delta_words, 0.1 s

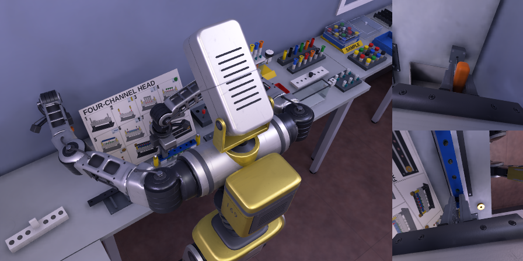R -87 1086 813, 0 100 0, 56 0 -83, 9. L -459 1083 865, 0 100 0, -56 0 83, 15. Base. Camera 1216, 2 76 65, 100 -3 0

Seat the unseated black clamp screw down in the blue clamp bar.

R right 0 tipaway 0 close 9 L right 1 down 3 away 1 tipaway 0 close 15 B500500500
